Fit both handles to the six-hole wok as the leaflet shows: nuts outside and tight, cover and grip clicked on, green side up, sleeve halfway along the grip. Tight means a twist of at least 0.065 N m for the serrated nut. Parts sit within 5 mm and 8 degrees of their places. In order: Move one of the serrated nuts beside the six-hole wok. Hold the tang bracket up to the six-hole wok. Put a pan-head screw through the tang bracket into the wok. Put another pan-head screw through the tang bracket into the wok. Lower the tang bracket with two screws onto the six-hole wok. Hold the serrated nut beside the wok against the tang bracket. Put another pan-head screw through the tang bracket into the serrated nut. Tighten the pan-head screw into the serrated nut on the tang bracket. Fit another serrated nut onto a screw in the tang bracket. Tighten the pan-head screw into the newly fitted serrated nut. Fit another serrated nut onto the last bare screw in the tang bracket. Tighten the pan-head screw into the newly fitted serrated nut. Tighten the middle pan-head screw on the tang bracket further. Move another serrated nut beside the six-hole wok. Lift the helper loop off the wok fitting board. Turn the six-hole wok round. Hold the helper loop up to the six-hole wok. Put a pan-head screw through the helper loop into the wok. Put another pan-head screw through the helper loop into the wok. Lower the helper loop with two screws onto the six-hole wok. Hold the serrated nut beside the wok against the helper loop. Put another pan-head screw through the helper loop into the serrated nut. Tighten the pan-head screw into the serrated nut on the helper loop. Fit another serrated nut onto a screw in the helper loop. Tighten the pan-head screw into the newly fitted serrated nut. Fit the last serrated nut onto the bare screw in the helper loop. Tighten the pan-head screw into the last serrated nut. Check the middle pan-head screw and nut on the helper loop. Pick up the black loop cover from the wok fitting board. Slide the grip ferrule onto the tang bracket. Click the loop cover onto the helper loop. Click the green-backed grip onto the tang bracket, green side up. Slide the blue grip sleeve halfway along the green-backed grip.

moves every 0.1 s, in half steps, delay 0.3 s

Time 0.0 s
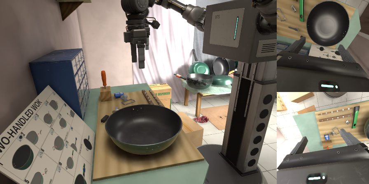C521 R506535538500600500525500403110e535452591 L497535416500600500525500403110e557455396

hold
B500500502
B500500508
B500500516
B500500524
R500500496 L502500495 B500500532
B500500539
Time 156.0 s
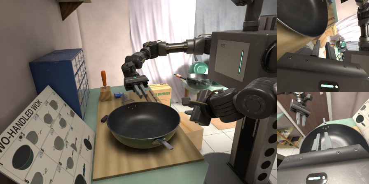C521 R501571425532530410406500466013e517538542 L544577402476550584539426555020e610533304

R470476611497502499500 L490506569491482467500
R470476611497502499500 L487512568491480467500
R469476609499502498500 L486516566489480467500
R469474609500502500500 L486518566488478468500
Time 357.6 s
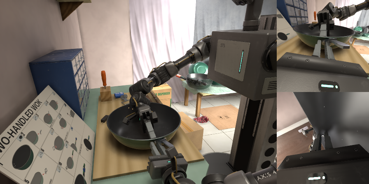C521 R509597379523528407509595531012e527571497 L510599377472499596595517528014e592562316

R497494512 L501504493498498505500
R495490522499498507500 L504508485496496511500
R493492519491490537500 L510512489497494503500
R499496507482480570500 L515514500499492494500
R503498501477474588500 L521514508504492480500
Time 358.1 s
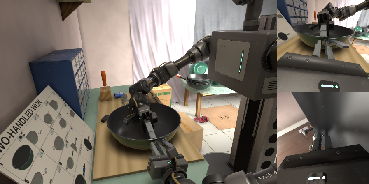C521 R509597379523528407511594531012e527571498 L510599376471499596594518528014e593562316

R500500500476472591500 L524514509507492472500
R498498501476472591500 L520510506505494473500
R500500500477472592500 L513506505504496480500
R501500502477472592500 L506504504502498490500
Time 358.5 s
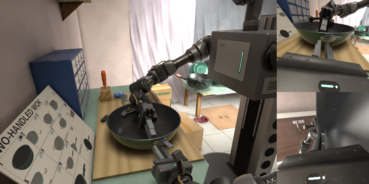C521 R509596381522528407469593521012e525568502 L513601375467501594593515533014e597562314

R500500500477472592500 L503502503
R500500500476472591500
R501500506478472585500
R505502535488468554500
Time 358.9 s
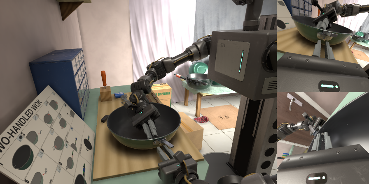C521 R509596381522528407417555497012e522563503 L516603376464503593593500536014e600561312

R508504560500466524500
R506504550504478505500
hold
R503500503
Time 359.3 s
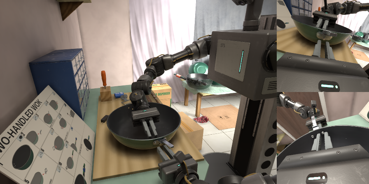C521 R509596384526529408404501473012e520558504 L516603376464503593593500536014e600561312

hold
hold
hold
hold
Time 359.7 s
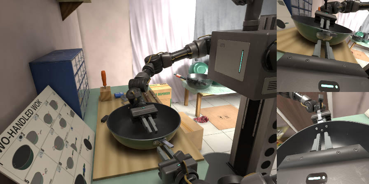C521 R510596390534531411407500464012e519555507 L516603376464503593593500536014e600561312

hold
R507504486500498500500 L501498506500498500500
R512510473 L501496511
R517512466500496500500 L500496509502498499500
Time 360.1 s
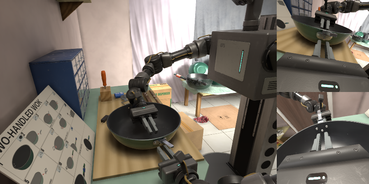C521 R510596390534531411407500464012e519555507 L516603376464503593593500536014e600561312

R514510469498496505500
R509508481486486535500
R504504494472476568500
R500500500463468587500
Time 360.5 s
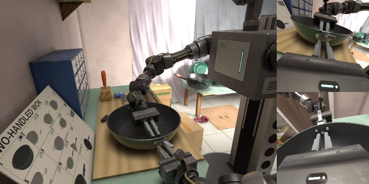C521 R512598385536531412407500462012e520556502 L516603378463502593593500537014e601561312

R501498502461468591500
R502500499461468591500
R500500500462468590500
R500500500462468590500
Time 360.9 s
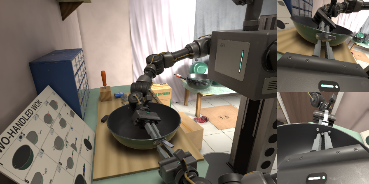C521 R513599383536532412427451452012e521553499 L516602378463502593593500537014e601561312

R500498500464470585500e502472479
R504502494479480554500
R508504488490490522500
R506504489
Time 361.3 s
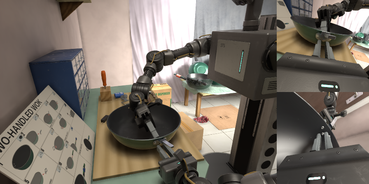C521 R513599383535532412484409461012e520549497 L516603378463502593593500537014e601561312

hold
hold
hold
hold
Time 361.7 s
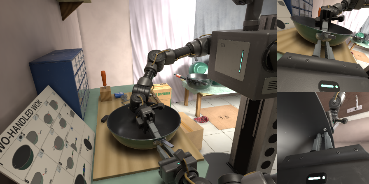C521 R514600381536532412503406467012e521547493 L516603378463502593593500537014e601561312

hold
hold
L498500501
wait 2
L500500500
hold
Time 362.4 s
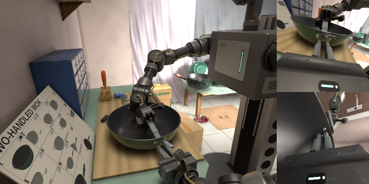C521 R514599381536532412502406467012e521547493 L515603378463502593593500537014e601561312

hold
L498498505
L497498508
L497496508
R500500500 L498498505
L499498503
hold
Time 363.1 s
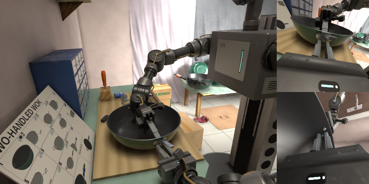C521 R514599381536532412502406467012e521547493 L515602379463502593593500537014e600561312

hold
hold
R502500499 L499500503
hold
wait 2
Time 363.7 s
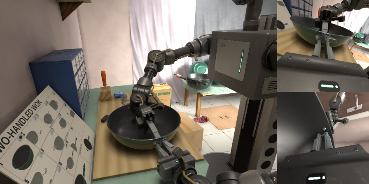C521 R514600381536532412502406467012e521547493 L515602379463502593593500537014e600561313

hold
hold
hold
L501498502
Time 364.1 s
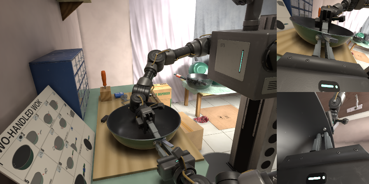C521 R514600381536532412502406467012e521547493 L515602380463502593593500537014e600561313

hold
L499498503
hold
hold
R500500500 L500500500
L501500497
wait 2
R500500500500500500488 L500500500500500500486
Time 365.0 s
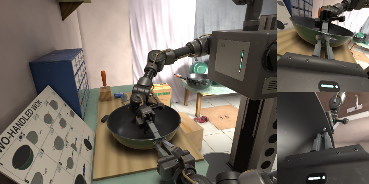C521 R514600381536532412502406467012e521547493 L515602380463502593593500537014e600561313

hold
hold
hold
hold
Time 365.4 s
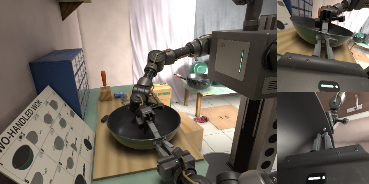C521 R514600381536532412502406467010e521547493 L515602379463502593593500537014e600561313

hold
R502500499517514461500
R502500499535528422500
R502500499541536402500
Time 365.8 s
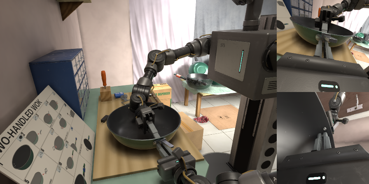C521 R514600381536532412502406467007e521547493 L515602379463502593593500537008e600561313

R500498500541536402500
R500498500542536401500
R502498499542536401500
R502500499542538399500
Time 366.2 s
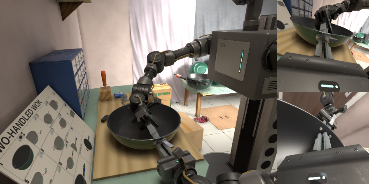C521 R514600381536532412450427453007e521550495 L515602379463502593593500537008e600561313

R500500500540538400500
R500498500542538399500
R500500500542536401500
R500500500542536401500
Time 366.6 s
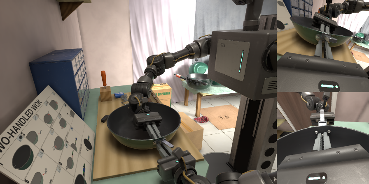C521 R514600381536532412408493460007e521554497 L515602379463502593593500537008e600561313

R500500500541536402500
R500500500542538401500
R500500500542536401500
R500500500542536399500
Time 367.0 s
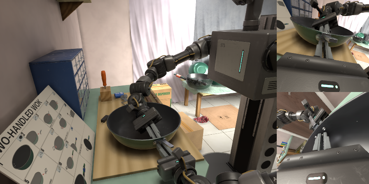C521 R514600381536532412423564492007e523559497 L515602379463502593593500537007e600561313

R500500500539534407500
R500500500527522439500
hold
R500500500501502497500
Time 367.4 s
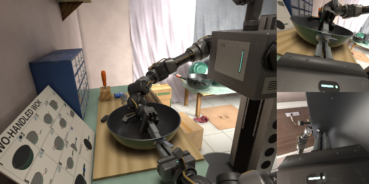C521 R514600381536531412485595528007e525564495 L515602379463502593593500537007e600561313

hold
hold
R500500500501500502510
R500500500501500502505
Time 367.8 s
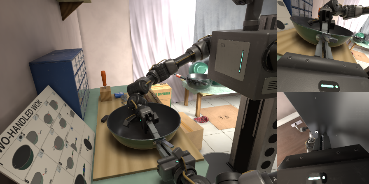C521 R514600381536531412505594535007e526566494 L515602379463502593593500537007e600561313

hold
hold
R499498503
R498498505
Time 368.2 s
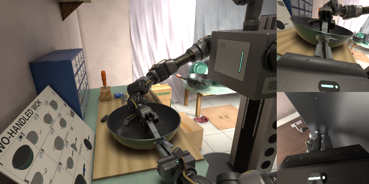C521 R514600381536532412504593535012e526566495 L515602379463502593593500537007e600561313

R498496505491492519500
R499498503476478557500
R500498500463468587500
R500500500458464599500
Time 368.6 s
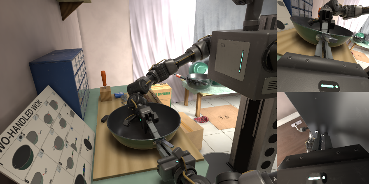C521 R514600382536532412503594535012e526566495 L515602379463502593593500537007e600561313

R500500500456464600500
R501500502458464599500
R499500503458464599500
R501498502458464599500
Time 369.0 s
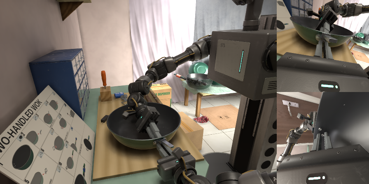C521 R514599382536532412443582507012e524562497 L515602379463502593593500537007e600561313

R500500500459464596500
R500500500458464599500
R500500500458464599500
R501498502458464599500
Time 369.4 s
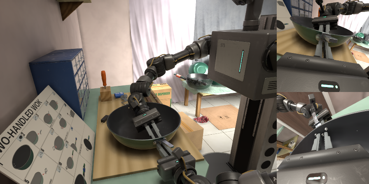C521 R514599382536532412407523470012e522557498 L515602379463502593593500537007e600561313

R501500502458464599500
R500500500458464599500
R500500500458464599500
R500498500458464599500
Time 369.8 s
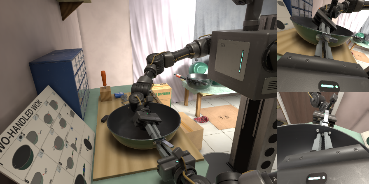C521 R514599382536532412428450452012e521552497 L515602379463502593593500537007e600561313

R502500499465472578500
R502502495482484542500
R504502494
hold
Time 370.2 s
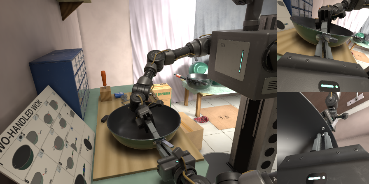C521 R514599382535532412491408463012e521548494 L515602379463502593593500537007e600561313

hold
hold
R502500499501502497488
hold
R502500499500500500500
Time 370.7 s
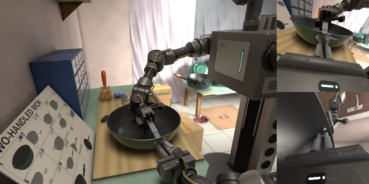C521 R514600381536532412503406467012e521547493 L515602379463502593593500537007e600561313

hold
R502500499508506479500
R502500499523520441500
R502500499537532413500
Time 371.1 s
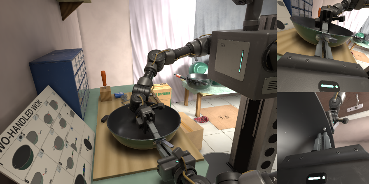C521 R514600381535532412502406466007e521547493 L515602379463502593593500537007e600561313

R501500497542536401500
R501500497542536399500
R502500499543538398500
R502500499542538401500
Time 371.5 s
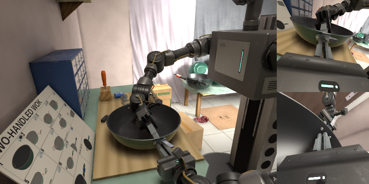C521 R514600381536532412458421454007e521549494 L515602379463502593593500537007e600561313

R502500499542536401500
R501500497542536399500
R501500497542536401500
R502500499542538399500
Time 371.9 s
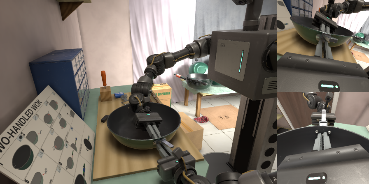C521 R514600381536532412411484458007e521554497 L515602379463502593593500537007e600561313

R502500499542538399500
R502500499542538399500
R501500497542536401500
R501500497542536401500
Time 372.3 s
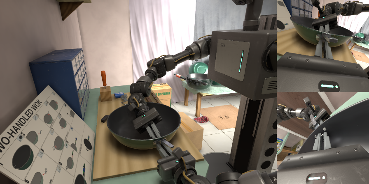C521 R514600381536532412414548482007e523559497 L515602379463502593593500537007e600562313

R501500497543536398500
R502500499534530420500
R500500500518516458500
hold
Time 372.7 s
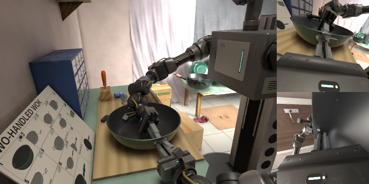C521 R514600381536532412475594524007e525563496 L515602379463502593593500537007e600562313

hold
R500500500500500500510
R500500500500500500505
hold
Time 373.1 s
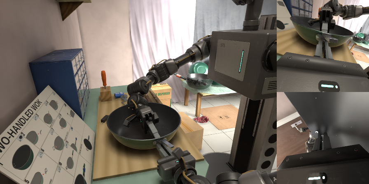C521 R514600381536532412505593536007e526566495 L515602379463502593593500537007e600562313

R502502499
hold
R499500503
R498498505496498506500
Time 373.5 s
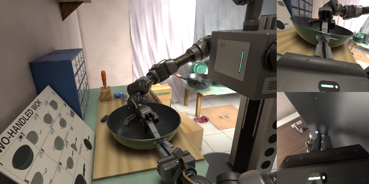C521 R514600381535532412505593536012e526565494 L515602379463502593593500537007e600562313

R498498505483486539500
R498498505468472574500
R499498503460464595500
R501500502458464599500
R502500499458464599500
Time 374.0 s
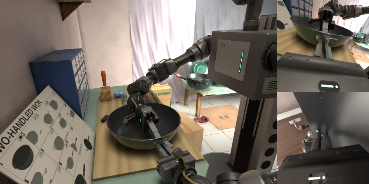C521 R514599382536532412486595528012e525565496 L515602379463502593593500537007e600561313

R500500500458464599500
R498498501458464599500
R499498503456464600500
R499500503458464599500
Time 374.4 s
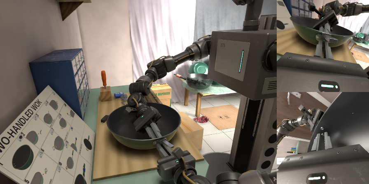C521 R514599382536532412424565493012e523560497 L515602379463502593593500537007e600561313

R500500500458464599500
R502500499458464599500
R500500500458464599500
R501500502458464599500
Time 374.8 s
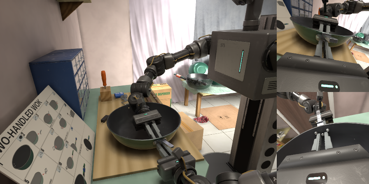C521 R514599382536532412408495461012e521555498 L515602379463502593593500537007e600561313

R501500502458464599500
R500498500458464599500
R500498500460466594500
R501500497473478561500
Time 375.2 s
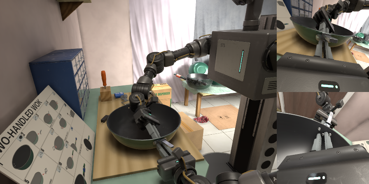C521 R514600382536532412448429453012e521551496 L515602379463502593593500537007e600561313

R504504494
R504502494499498503500
hold
hold
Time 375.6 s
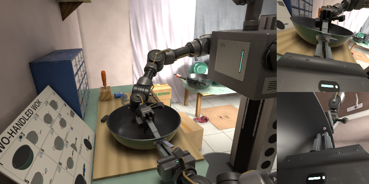C521 R514599381536532412502406467012e521547494 L515602379463502593593500537007e600561313

hold
R500500500500500500488
hold
hold
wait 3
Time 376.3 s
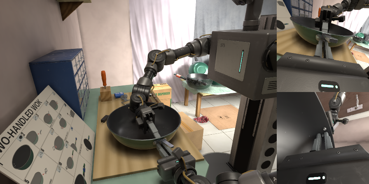C521 R514600381536532412502406467012e521547493 L515602379463502593593500537007e600561313

R502500499508508479500
R502500499524522443500
R502500499537532413500
R502500499542536401500
R502500499542536399500
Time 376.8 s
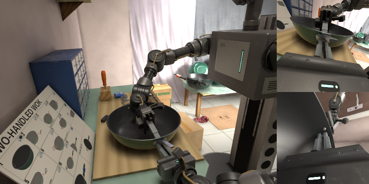C521 R514600381536532412497406465007e521548493 L515602379463502593593500537007e600561313

R502500499541536402500
R502500499542536401500
R502500499544538400500
R502500499542536401500
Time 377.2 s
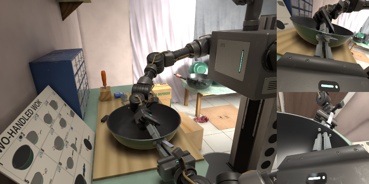C521 R514600381536532412435441452007e521551496 L515602379463502593593500537007e600562313

R502500499541536402500
R502500499540536400500
R502500499542538399500
R502500499543536398500
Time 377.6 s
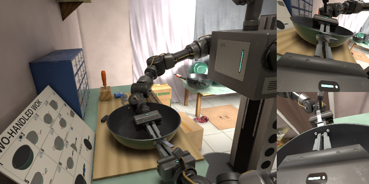C521 R514600381536532412407513467007e522556497 L515602379463502593593500537007e600562313

R501500497544536400500
R502500499542536401500
R502502499542536401500
R502500499532528421500
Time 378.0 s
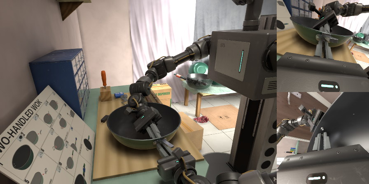C521 R514600381536531412436577501007e524561497 L515602379463502593593500537007e600562313

R502500499516514459500
hold
R502500499502500499500
hold
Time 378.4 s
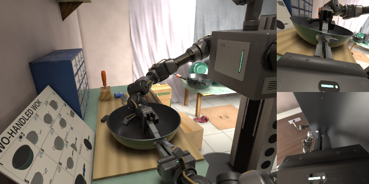C521 R514600381536532412499594533007e526565495 L515602379463502593593500537007e600561313

hold
L498498501492494512500
L498498501488490526500
L498498501486488533500
